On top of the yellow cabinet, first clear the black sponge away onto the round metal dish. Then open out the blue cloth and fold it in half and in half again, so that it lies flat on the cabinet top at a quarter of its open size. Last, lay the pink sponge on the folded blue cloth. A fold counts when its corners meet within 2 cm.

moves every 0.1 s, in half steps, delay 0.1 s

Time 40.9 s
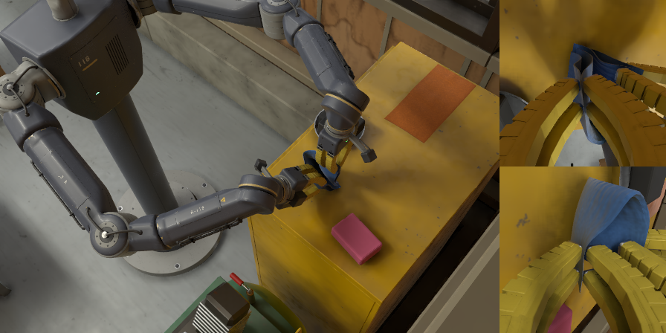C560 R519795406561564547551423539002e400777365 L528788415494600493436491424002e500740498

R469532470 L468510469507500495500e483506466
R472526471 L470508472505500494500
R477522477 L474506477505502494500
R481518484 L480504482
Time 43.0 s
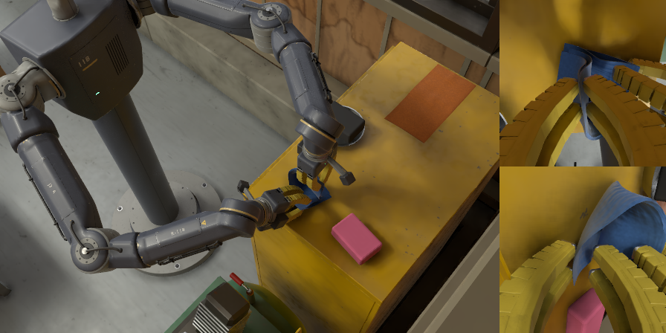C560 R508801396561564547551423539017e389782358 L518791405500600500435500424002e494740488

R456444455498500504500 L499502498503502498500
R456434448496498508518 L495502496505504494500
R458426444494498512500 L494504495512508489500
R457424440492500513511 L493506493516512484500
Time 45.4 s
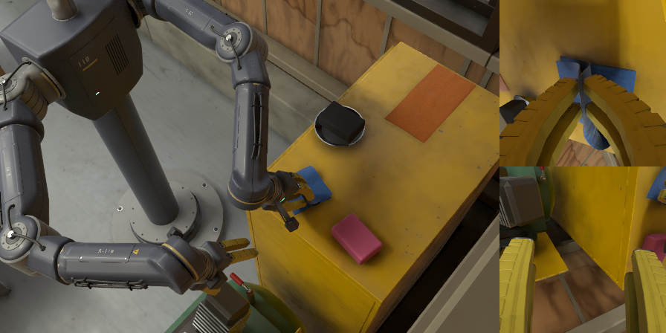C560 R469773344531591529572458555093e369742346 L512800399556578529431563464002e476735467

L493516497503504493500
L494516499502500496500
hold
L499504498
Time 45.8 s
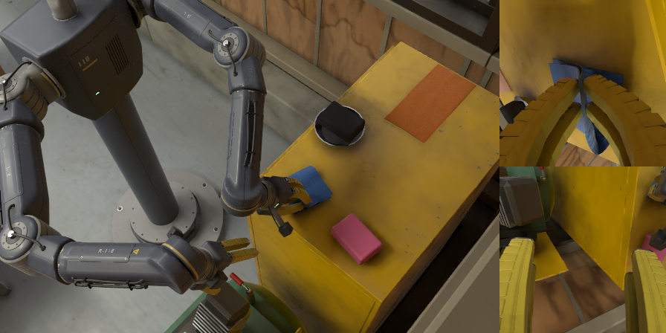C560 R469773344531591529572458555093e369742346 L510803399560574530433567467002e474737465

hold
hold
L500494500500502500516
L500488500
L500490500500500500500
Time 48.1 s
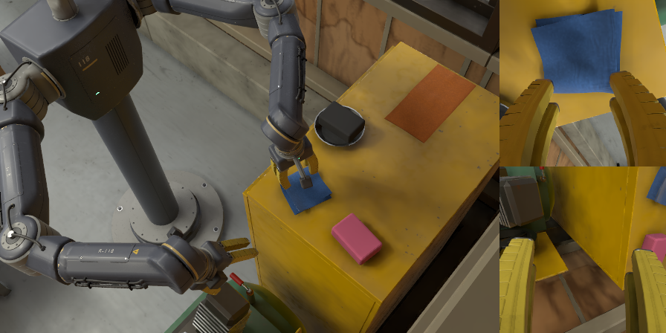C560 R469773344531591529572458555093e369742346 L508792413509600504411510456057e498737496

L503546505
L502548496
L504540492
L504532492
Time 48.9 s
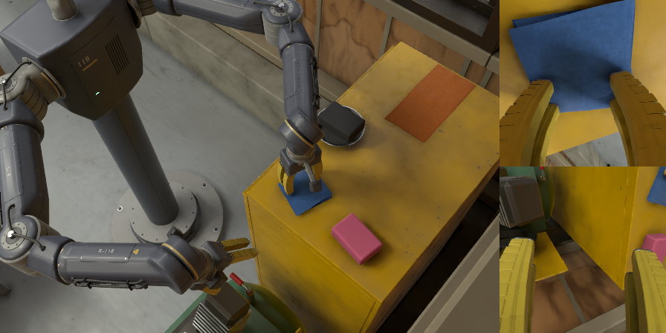C560 R469773344531591529572458555093e369742346 L509805414500600500410500456056e501748499

hold
L500494500
L500480500
L502456496
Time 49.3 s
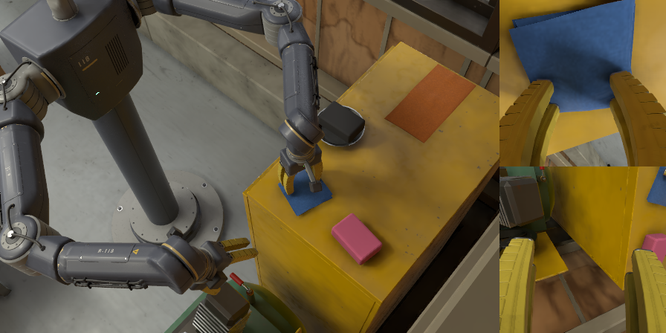C560 R469773344531591529572458555093e369742346 L509805414500600500410500456056e501747499

L509436489500498500506
L524430468500494500500
L537436449500490500511
L543446443500488500500
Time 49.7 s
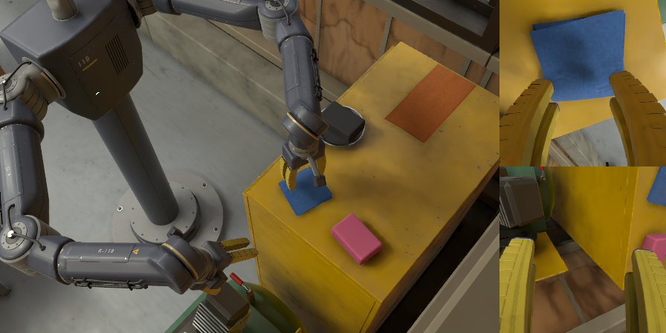C560 R469773344531591529572458555093e369742346 L512793411500600500411500454057e498740495

L541456447499488498505
L531470461499492498500
L519482474500494497500
L509492489
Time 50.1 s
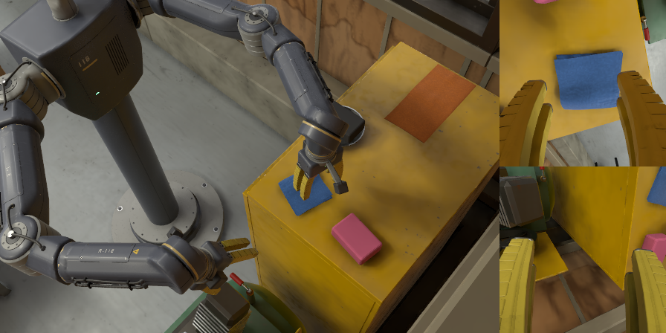C560 R469773344531591529572458555093e369742346 L520784400499600500415499447071e487734479

hold
hold
hold
R500500500 L505502494495500496500
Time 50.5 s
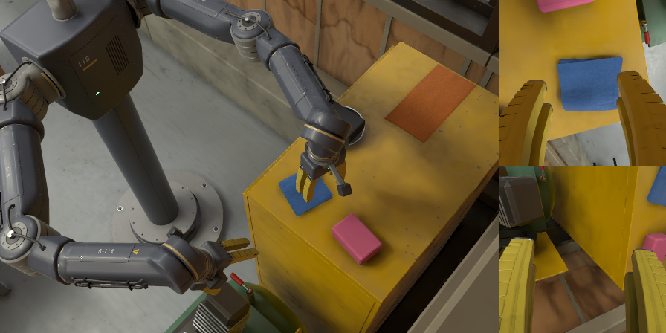C560 R469773344531591529572458555093e369742346 L521783399500600500416500446071e484734476

L512504486487498492507
L523508474477498485500
L531510461468496479514e542534546
L538512451459494473500
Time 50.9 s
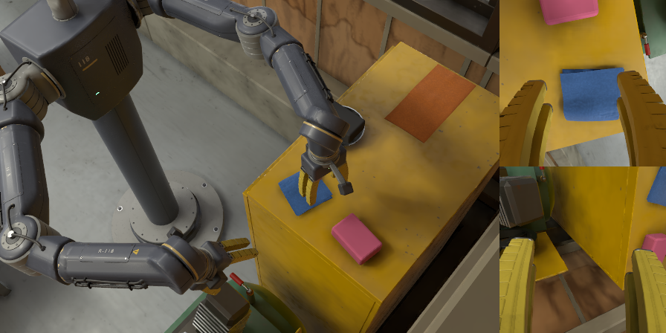C560 R469773344531591529572458555093e369742346 L524784396506599492416501445071e488735480

L543510447454494469512
L542510448456494470500
L535508453460494475500
L526506464469496480500
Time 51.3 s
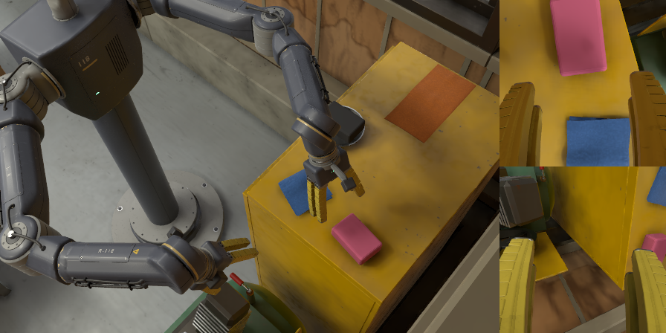C560 R469773344531591529572458555093e369742346 L532786386527590465419501442091e496745489

L517504478481498487500
L507500490490500493500
L502502496496500498500
hold
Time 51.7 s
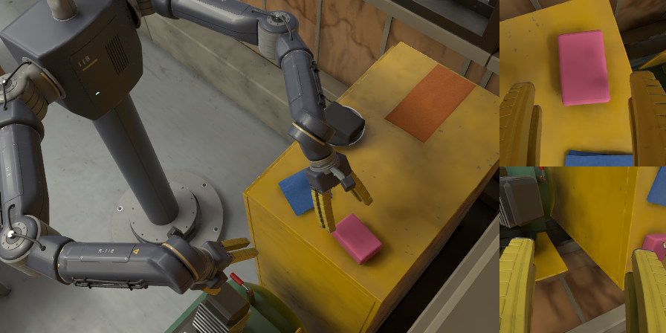C560 R469773344531591529572458555093e369742346 L536787380536580452420500440091e498751492

hold
L504508495
L509518489500500500495
L517536478
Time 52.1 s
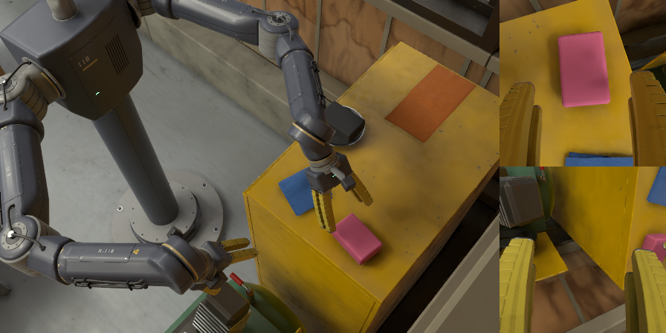C560 R469773344531591529572458555093e369742346 L536787380536580452420500440091e498752492

L525548470
L526556467
L524552468499498498494
L518538477
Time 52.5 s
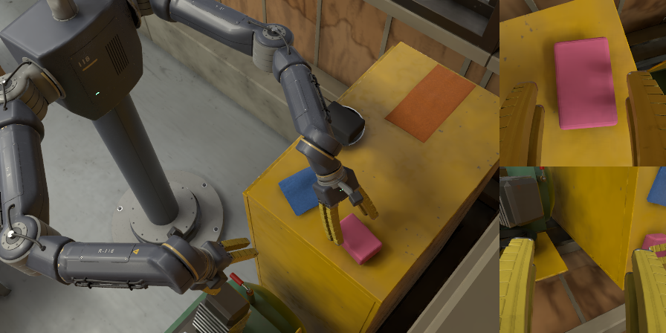C560 R469773344531591529572458555093e369742346 L541796374536580452420500440087e493757485

L511522485499500498474
L507510493
L503506498500500500500
hold
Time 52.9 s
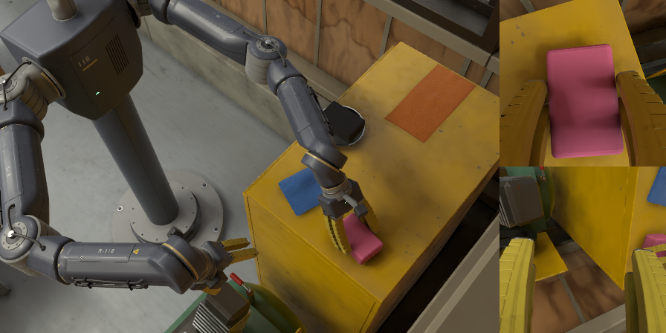C560 R469773344531591529572458555093e370742346 L543802371536580452420500440064e489760479

L500502500
hold
L500502500500500500496
L500500500
L500490500
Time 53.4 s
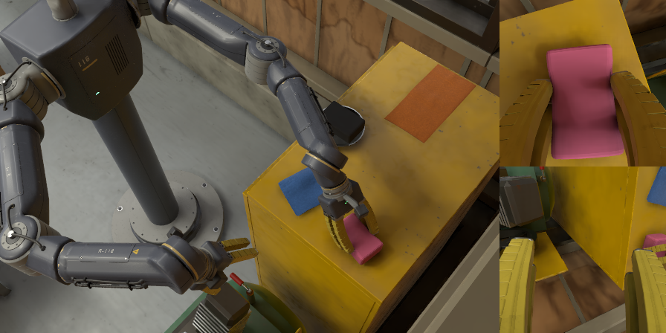C560 R469773344531591529572458555093e369742346 L543802371536580452420500440058e489760479

L498476501
L493452507
L487436516
L471448538500504500500
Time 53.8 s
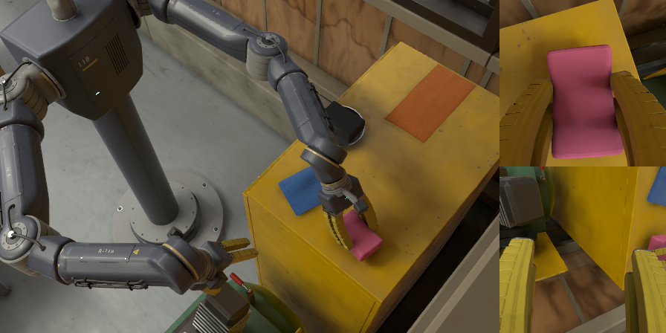C560 R469773344531591529572458555093e369742346 L542795372536580452420500440057e490757480

L453474558500508500500
L444494577500510500500
L438506581501510502500e551512599
L433512582501510502500
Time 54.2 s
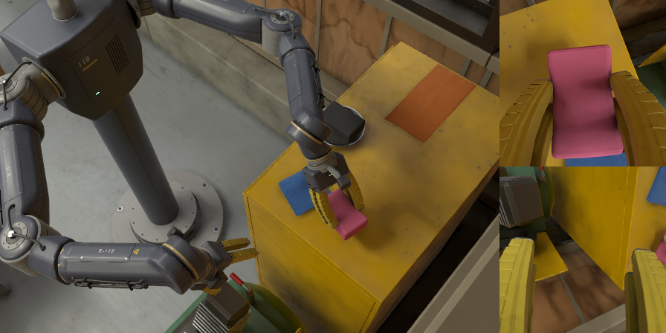C560 R469773344531591529572458555093e369742346 L533790384535579450417501444057e500754496

L435514581501510502500
L440510577501510502500
L444510569502508503500
L458508552502506503500
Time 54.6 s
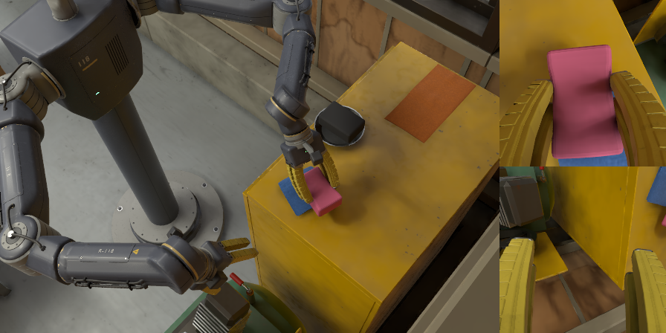C560 R469773344531591529572458555093e369742346 L519792401532579448414501449057e508756515

L473506534501506502500
L487504516
hold
hold
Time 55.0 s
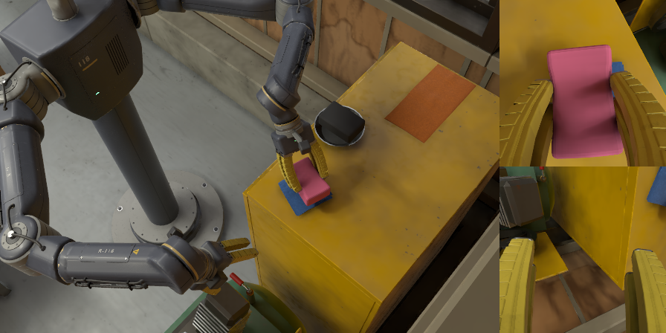C560 R469773344531591529572458555093e369742346 L514793407529580447412500452057e510757523

hold
L500506500
L499516498
L499528498
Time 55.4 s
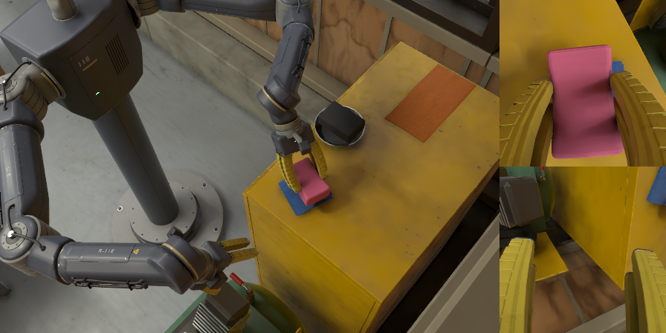C560 R469773344531591529572458555093e369742346 L514794407529580447412500452057e509757523

L500534500
L501528502
L500518500500500500527
L500510500
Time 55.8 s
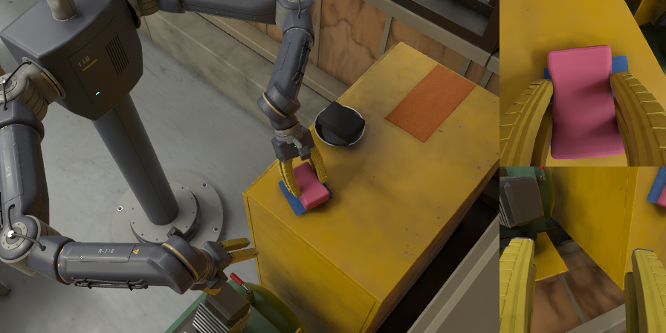C560 R469773344531591529572458555093e369742346 L514800407529580447412500452057e509761523

L500508500
hold
hold
hold
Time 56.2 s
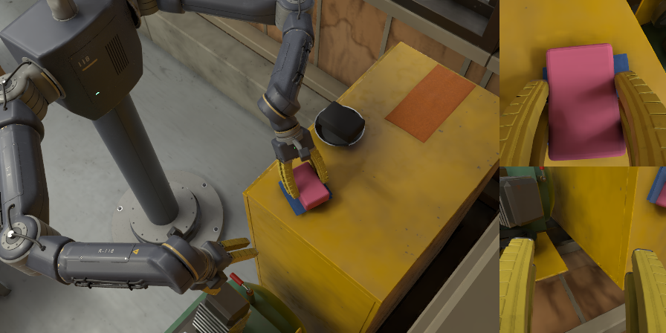C560 R469773344531591529572458555093e369742346 L514801407529580447412500452071e509761523

hold
hold
hold
L496492505
L492480513
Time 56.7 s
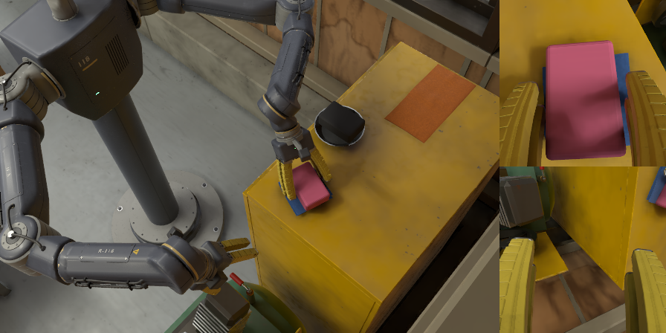C560 R469773344531591529572458555093e369742346 L514801407529580447412500452085e509762523

L487462524
L483448534
L480436544
L483426549500500500508
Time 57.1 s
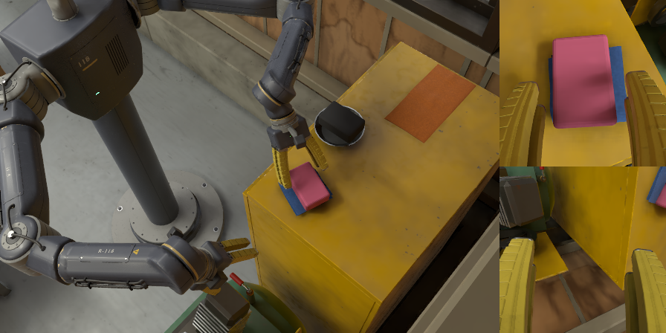C560 R469773344531591529572458555093e369742346 L511792413529580447412500452085e510757527

L487420551
L493420552501500502514
L498426548
L500436542501500502512
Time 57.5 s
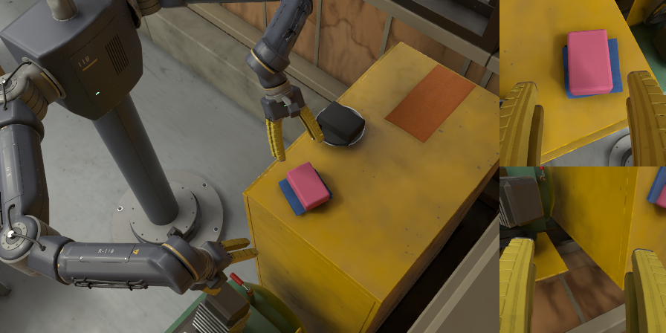C560 R469773344531591529572458555093e369742346 L509776423529580447412500452093e511747536

L500454532
L500474520
L500488507
L501496502
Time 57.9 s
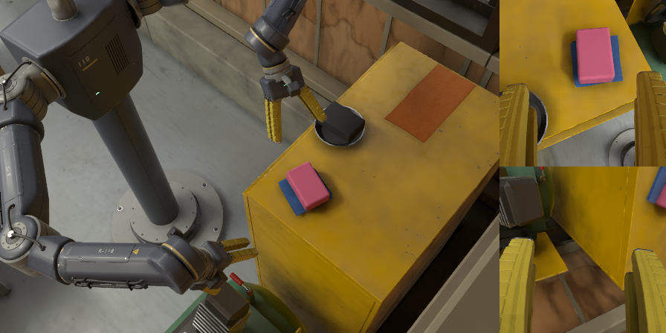C560 R469773344531591529572458555093e369742346 L509768429529580447412500452100e511741542

hold
hold
hold
hold
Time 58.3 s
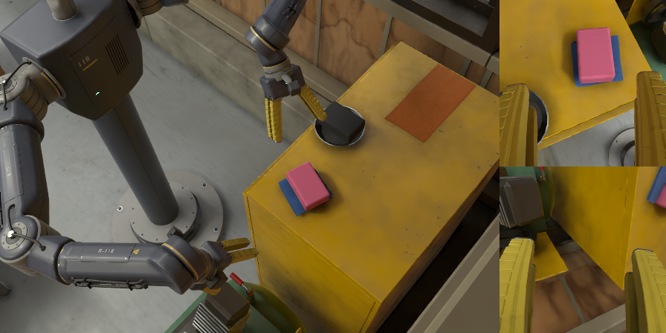C560 R469773344531591529572458555093e369742346 L509767429529580447412500452100e511741542

hold
hold
hold
hold
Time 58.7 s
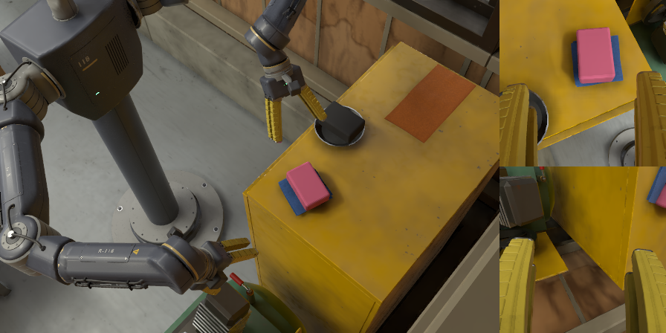C560 R469773344531591529572458555093e369742346 L509767429529580447412500452100e511741542

done
